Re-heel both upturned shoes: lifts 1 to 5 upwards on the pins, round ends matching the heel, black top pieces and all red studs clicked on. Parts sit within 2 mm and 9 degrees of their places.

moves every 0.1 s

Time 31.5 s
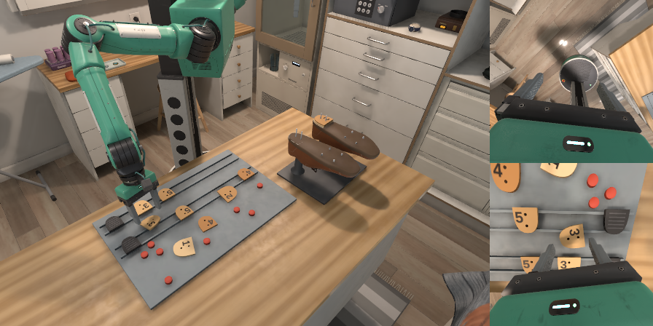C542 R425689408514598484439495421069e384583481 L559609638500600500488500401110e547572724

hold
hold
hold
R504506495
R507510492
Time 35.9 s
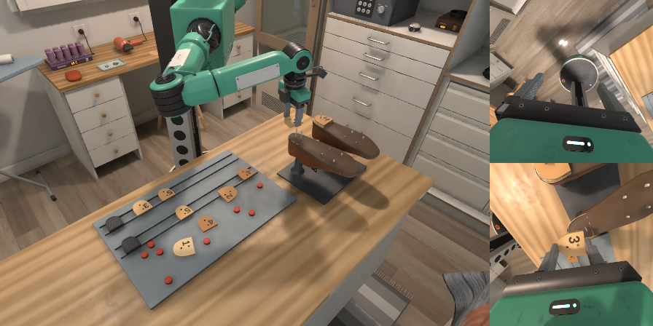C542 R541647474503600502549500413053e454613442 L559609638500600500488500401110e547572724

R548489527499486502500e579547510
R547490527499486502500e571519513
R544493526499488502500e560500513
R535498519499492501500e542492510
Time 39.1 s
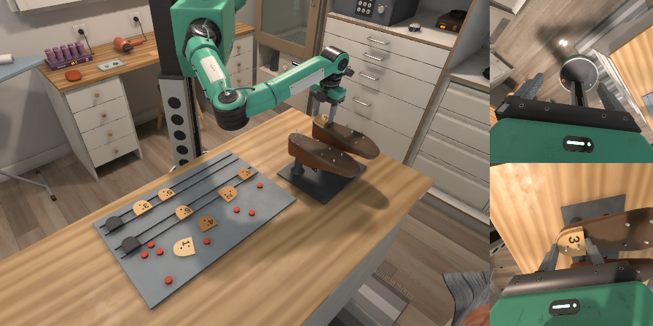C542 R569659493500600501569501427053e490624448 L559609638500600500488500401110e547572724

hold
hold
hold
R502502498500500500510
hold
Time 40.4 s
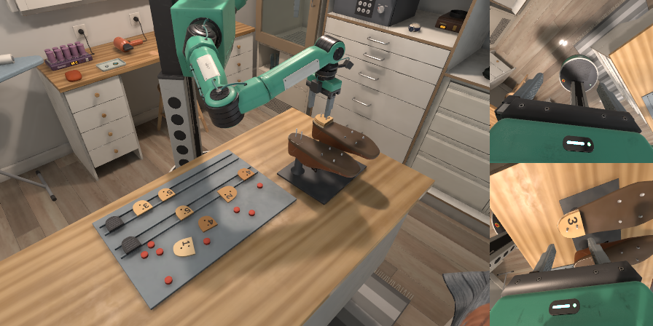C542 R561648489500600501554501416066e483620445 L559609638500600500488500401110e547572724

R451500473500527500500
R450506472500528500500
R452512474501528501500
R454518475501528501500
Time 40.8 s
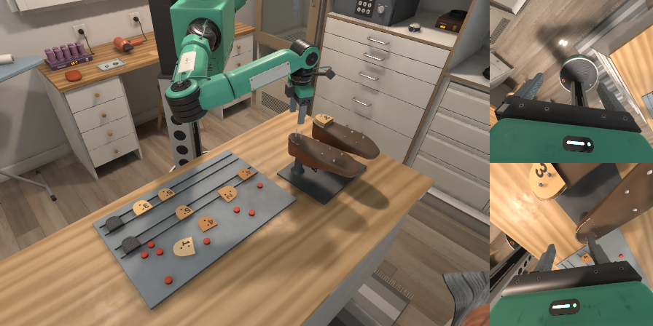C542 R540649478500600501517501402066e457612442 L559609638500600500488500401110e547572724

R455524475500528501500
R457529476500527501500
R459533477500527500500
R461537478500528500500e450475515
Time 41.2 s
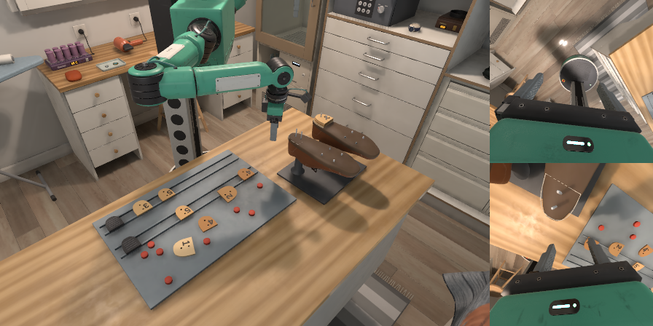C542 R522660469500600500477500403066e433600445 L559609638500600500488500401110e547572724

R463539479500528500500e457477516
R465540479501527500500e465479516
R466543480500527501500
R471542483500526501500
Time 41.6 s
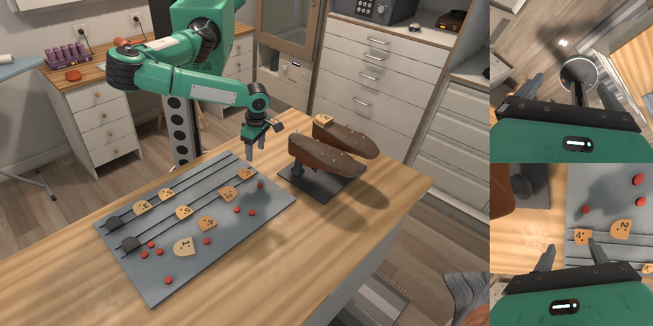C542 R506676461500600501441501419066e420593451 L559609638500600500488500401110e547571724

R479538487500520500500
R490529492500512500500
R497519496500506500500
R500509498
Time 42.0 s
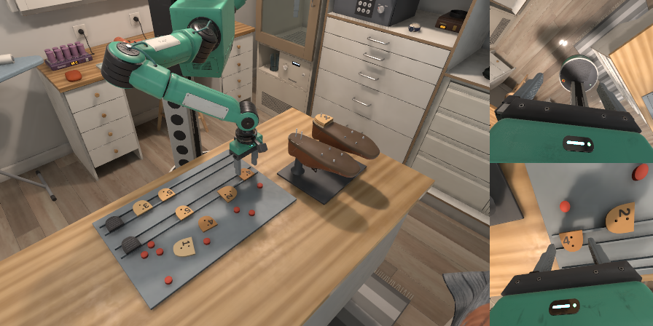C542 R500688458500600501425501433066e420591451 L559609638500600500488500401110e547571724

hold
hold
R501502499
R502506498
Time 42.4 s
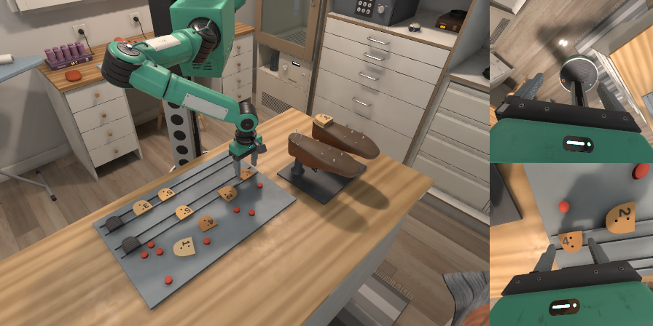C542 R499688458500600501425501434066e420591451 L559609638500600500488500401110e547571724

R502512498499501501500
R502515498
R501515499500500500500
R501512499
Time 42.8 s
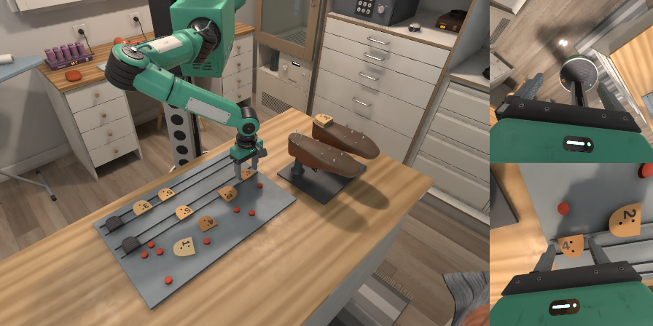C542 R500693458499600500425500434066e422592450 L559609638500600500488500401110e547571724

hold
hold
hold
R501502498500500500474
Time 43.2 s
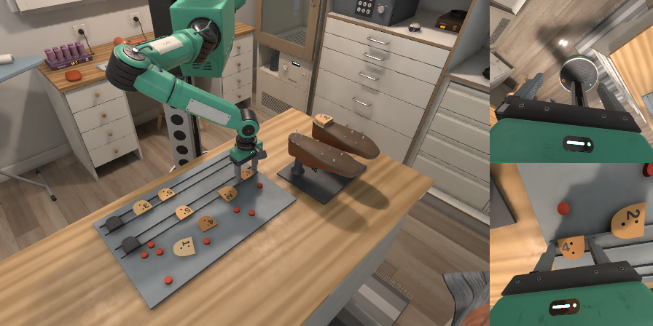C542 R500694458500600500425500434066e423593450 L559609638500600500488500401110e547571724

hold
hold
hold
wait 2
R501493499
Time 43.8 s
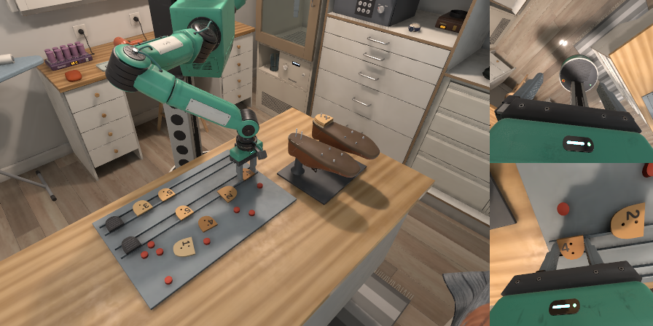C542 R500694458500600500425500434050e423593450 L559609638500600500488500401110e547571724

R503482500e485495507
R510469505
R518462510
R525458513
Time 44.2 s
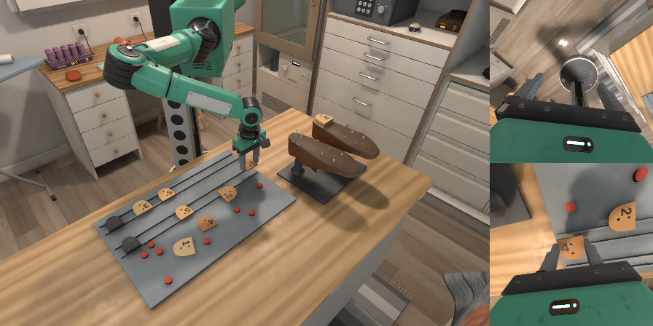C542 R503682460500600500425500434050e421592451 L559609638500600500488500401110e547571724

R530457515500499501500
R532457516
R533458517501499500500e520516492
R534459518
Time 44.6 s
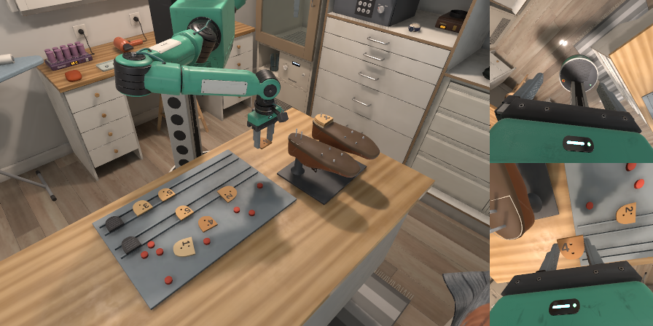C542 R516664467499600500425499433050e428597447 L559609638500600500488500401110e547572724

R536461519
R538465521500499500500
R541471522
R545476524e564526494
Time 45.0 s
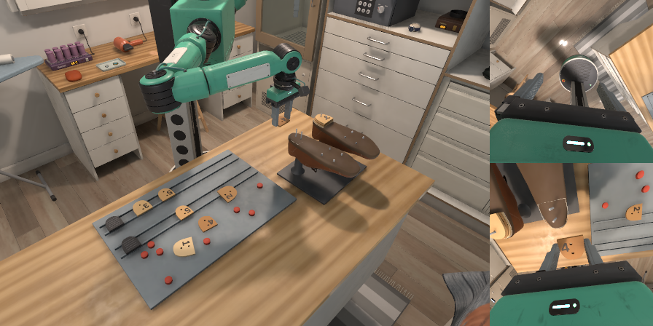C542 R532648476500600500426500432050e447608442 L559609638500600500488500401110e547572724

R548483525e569522499
R550490527
R550496528500499500500
R548500526e562510513
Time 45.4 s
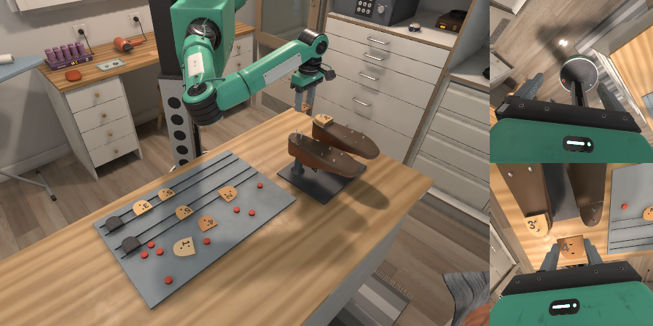C542 R552643487499600500426499432050e475617443 L559609638500600500488500401110e547572724

R544502524e552501513
R534503518e536494510
R523504512e523492507
R512505505
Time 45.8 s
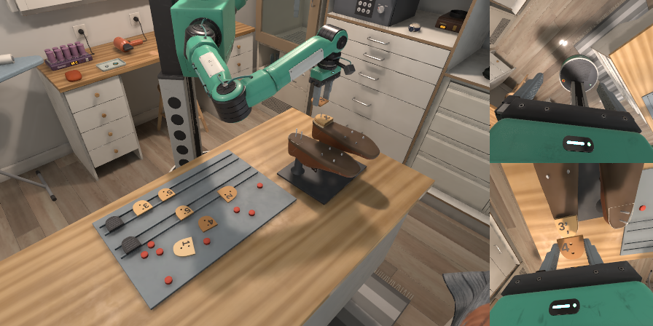C542 R566643495499600500427499432050e491617447 L559609638500600500488500401110e547571724

R504506500
hold
hold
hold
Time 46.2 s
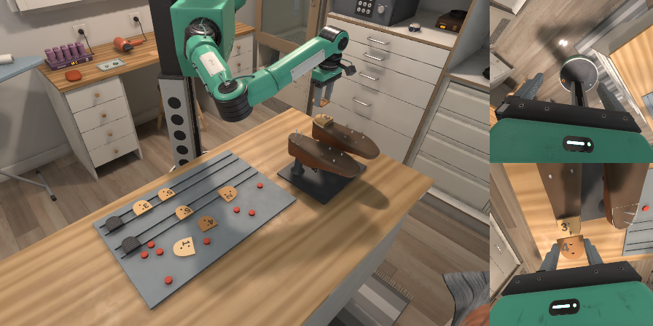C542 R567644496500600500427500432050e492617447 L559609638500600500488500401110e547571724

R506509494
R511515489
R512518488
R510517490501500500500
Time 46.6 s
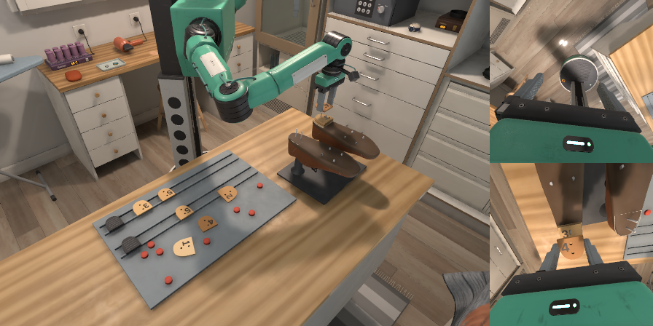C542 R570648493499600500427500432050e492618448 L559609638500600500488500401110e547571724

R506516494
R503513497
R501511498
R501511499
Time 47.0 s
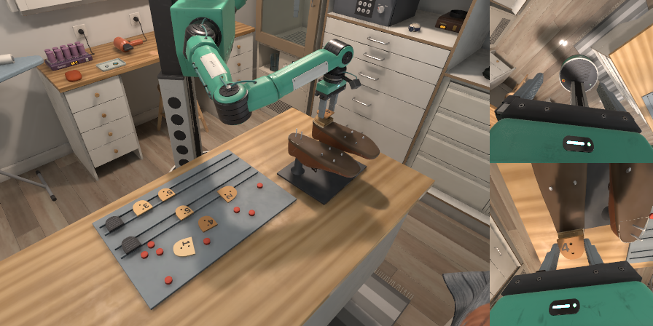C542 R571653491500600501427500432050e492619447 L559609638500600500488500401110e547571724

R501513499
R501514498
R502510498
hold
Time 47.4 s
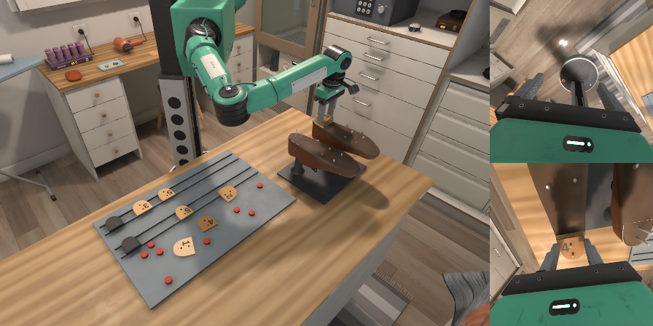C542 R571657491499600501427500432050e491621447 L559609638500600500488500401110e547571724

hold
hold
R501502498500500500510
hold
hold
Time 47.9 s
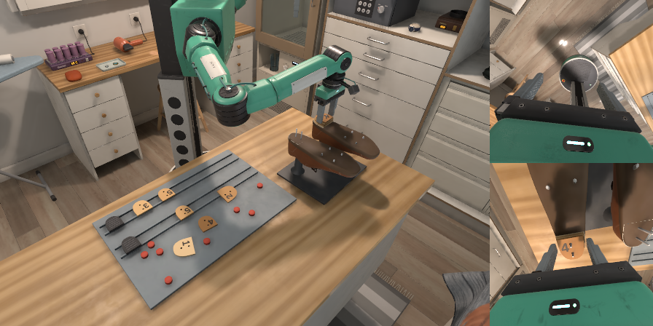C542 R571657491500600501427500432060e491621447 L559609638500600500488500401110e547571724

hold
R501497499
R500489499
R491484493
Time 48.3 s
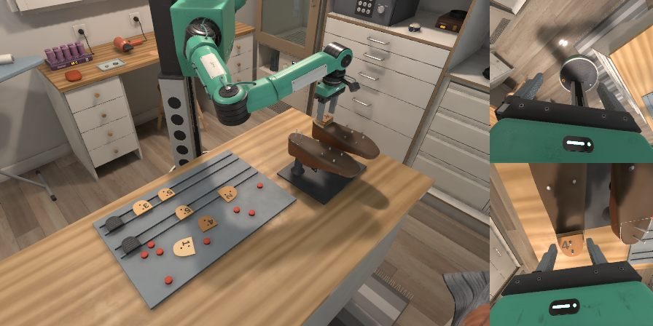C542 R571654491500600501427500432060e491620447 L559609638500600500488500401110e547571724

R477484483500500500503
R464489474
R456495469
R454500468500501501500
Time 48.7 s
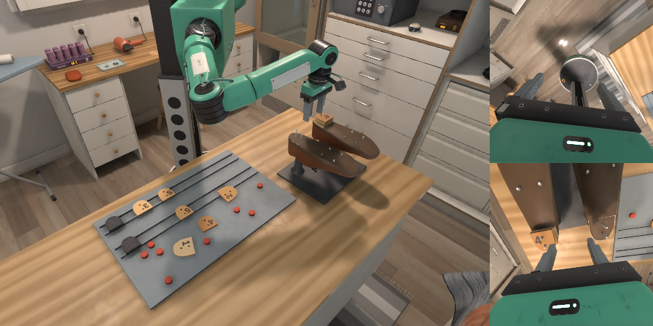C542 R555649481500600500427500432063e476616443 L559609638500600500488500401110e547571724

R454502468
R455503468
R455503468
R455505468
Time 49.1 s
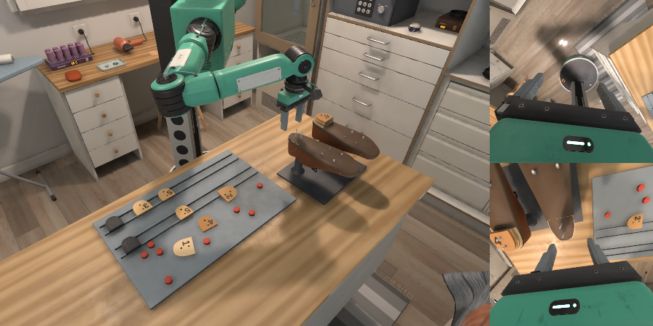C542 R535650468499600500426500433063e451609442 L559609638500600500488500401110e547571724

R455507469e440481509
R455510468e439482513
R455513469e441482517
R456516468e443482520
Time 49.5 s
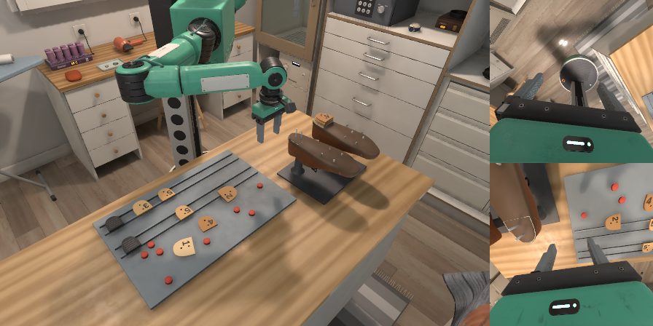C542 R515654456499600500426500433063e428602447 L559609638500600500488500401110e547572724

R457517469501501500500e448485522
R457519469e451487524
R457520469e455487525
R457521470e460489525
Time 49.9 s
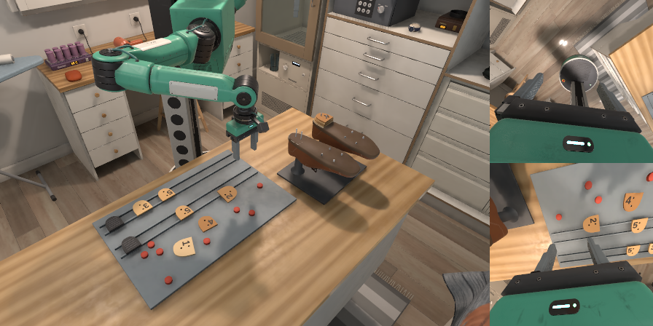C542 R497661444500600501426500433063e410597455 L559609638500600500488500401110e547572724

R458521470e463490525
R458521470e463491526
R457521469e467493525
R457521469e470495524
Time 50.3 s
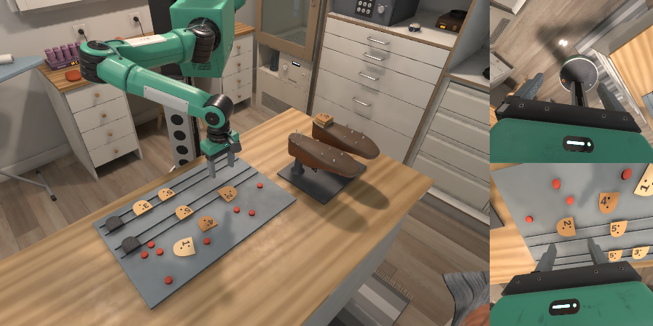C542 R478669432500600501426500433063e399594463 L559609638500600500488500401110e547572724

R457522470e473495523
R458522470499501500500e475498522
R457523470e478499520
R460525472e481502517
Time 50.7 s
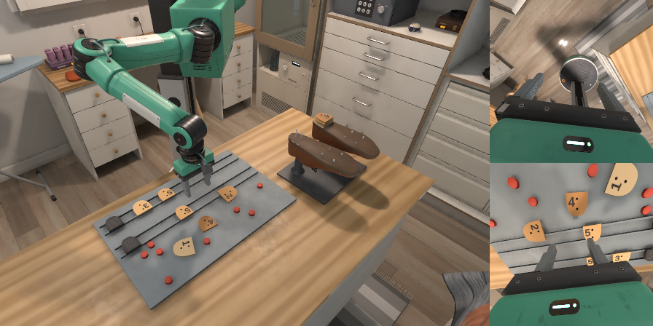C542 R460677420500600500425500434063e392594469 L559609638500600500488500401110e547572724

R463528474e484504514
R474528481e489504510
R486525489e492503507
R496518495e493503506
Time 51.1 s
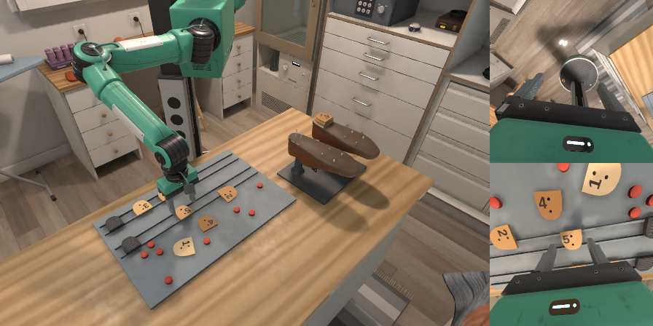C542 R450687414500600500425500434063e390597470 L559609638500600500488500401110e547572724

R501509498e493498507
R501504499e493495508
Re491496509
hold
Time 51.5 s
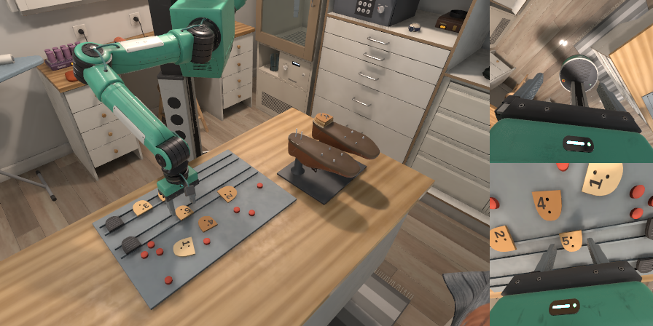C542 R450688414500600500425500434063e390598469 L559609638500600500488500401110e547572724

hold
hold
hold
R501508498
R502514497
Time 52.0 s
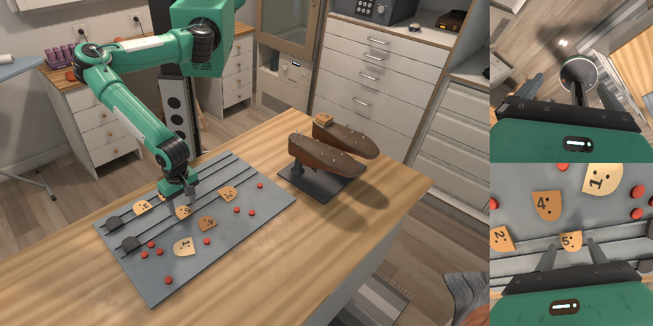C542 R450689414500600500425500434063e391598469 L559609638500600500488500401110e547571724

R502516497
R501514497
R501509498
R501505499
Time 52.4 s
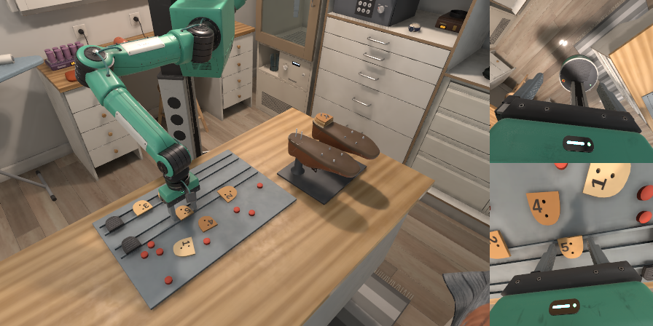C542 R451694414500600500425500434063e392599468 L559609638500600500488500401110e547571724

hold
R501502499501501500474
hold
R501503499500500500500
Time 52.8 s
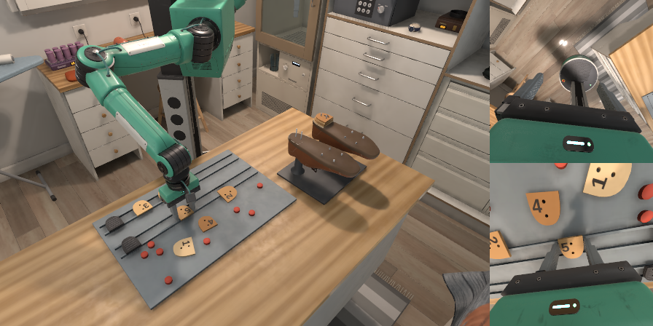C542 R451694414500600501425500434047e392600467 L559609638500600500488500401110e547571724

R500503499
hold
hold
hold
R501494499
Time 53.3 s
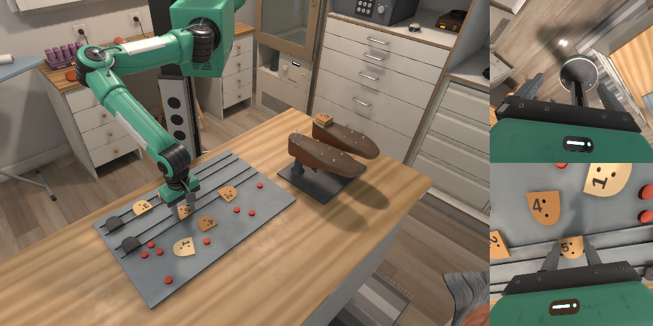C542 R451694414500600501425500434047e392599467 L559609638500600500488500401110e547571724

R504485501
R514477509e489490512
R526473517e491491510
R535474523e496489506
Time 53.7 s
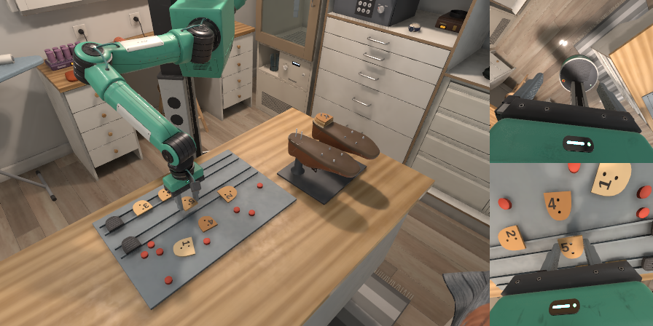C542 R456685418500600500425500434047e391597469 L559609638500600500488500401110e547572724

R539478526e500490502
R541481528e503495499
R543482528501499500500
R542483528
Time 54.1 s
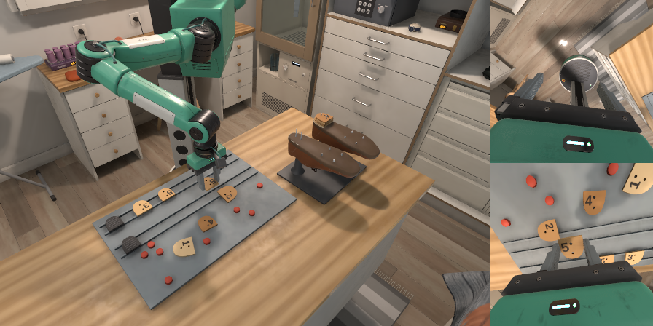C542 R473675429499600500425500434047e396595465 L559609638500600500488500401110e547572724

R543483529
R543483530e512502491
R543483529e515505489
R543483528500499500500e519507487
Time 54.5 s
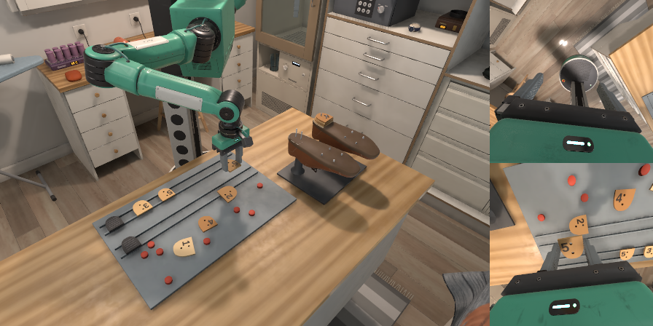C542 R491667442499600501425500434047e404596459 L559609638500600500488500401110e547572724

R543483529
R543482529
R543482529
R543483529
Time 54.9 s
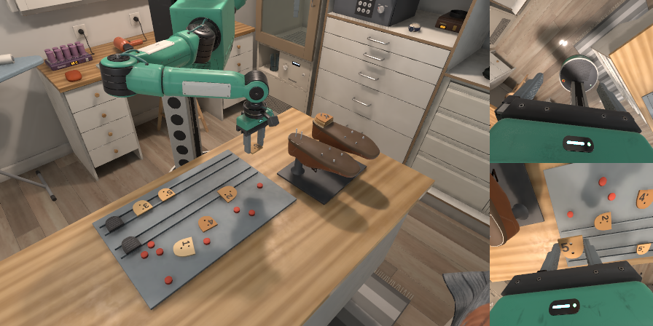C542 R508659454499600500426500433047e418599451 L559609638500600500488500401110e547572724

R543483529
R544483529
R543483529501499500500
R543484529
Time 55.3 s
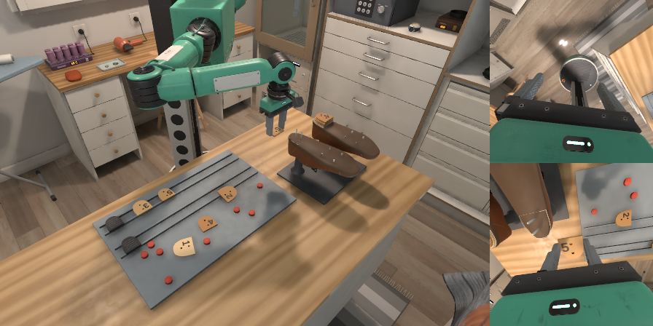C542 R526652466499600501426500433047e438605444 L559609638500600500488500401110e547572724

R544484529
R544486529
R544487530
R545490531e562509504
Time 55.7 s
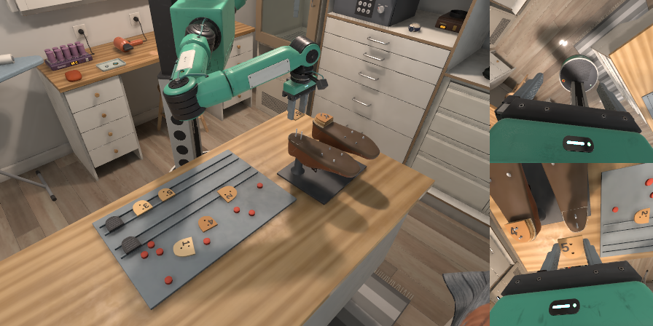C542 R544645479499600501426500432047e463612442 L559609638500600500488500401110e547571724

R544493530e559505508
R543497529500499500500
R540501527
R531503520
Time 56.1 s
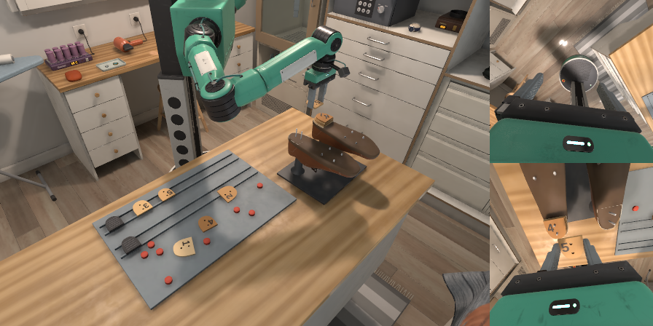C542 R562642492499600501427500432047e486615445 L559609638500600500488500401110e547571724

R520504512
R510505505
R504506501
hold
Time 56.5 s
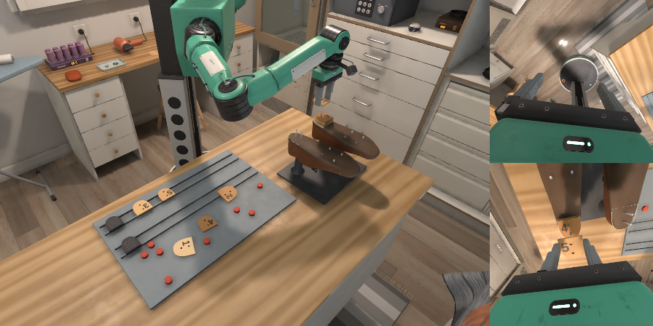C542 R567644495499600501427500432047e492616447 L559609638500600500488500401110e547571724

hold
hold
R505508495
R509514491
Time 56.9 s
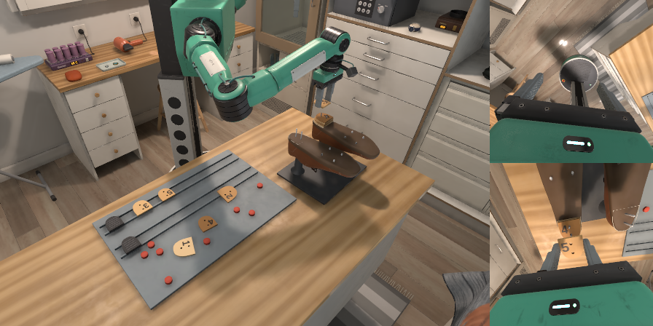C542 R568645494499600501427500432047e492616447 L559609638500600500488500401110e547571724

R510517489500501499500
R509516490
R506515494
R504514496
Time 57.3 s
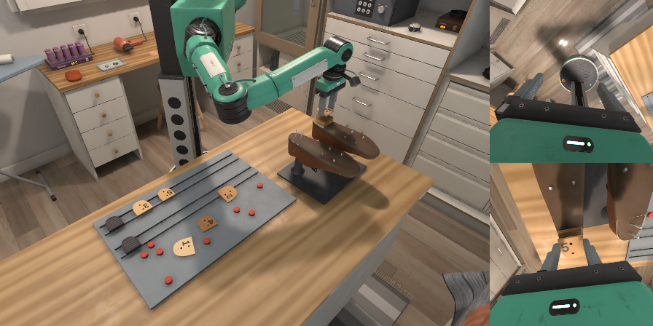C542 R571651491500600501426501432047e491618447 L559609638500600500488500401110e547571724

R503511498
R502510499
R501510499
R501511499
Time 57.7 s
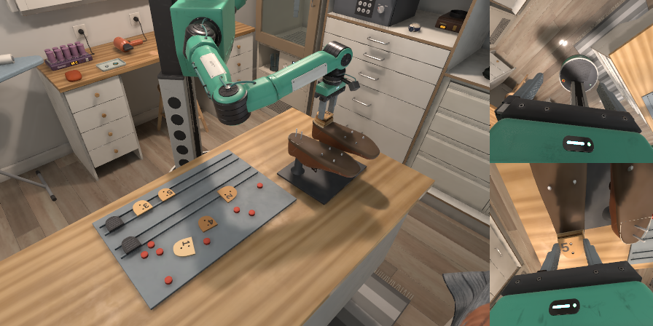C542 R571655491500600501426501432047e491619447 L559609638500600500488500401110e547571724

R501508498
hold
hold
hold
R501502499501500500510
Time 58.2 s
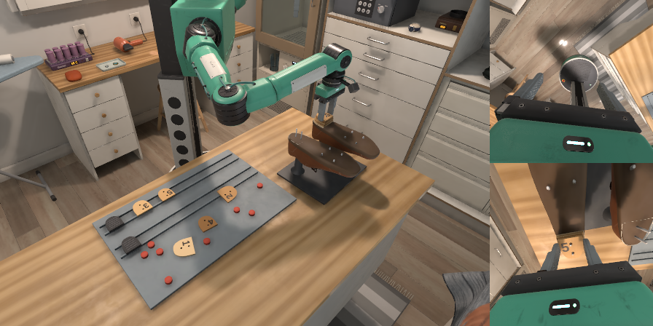C542 R571656491500600501426501432047e491620447 L559609638500600500488500401110e547571724

hold
hold
hold
R501497498
R500488498
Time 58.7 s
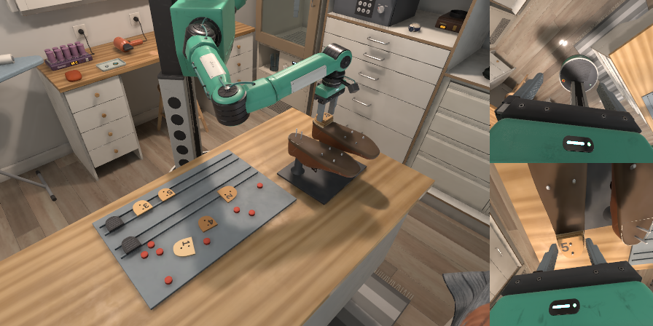C542 R571655491500600501426501432057e490620447 L559609638500600500488500401110e547571724

R492483491500498500517
R480484478500494500500
R468490467500491501500
R462496461500489501500
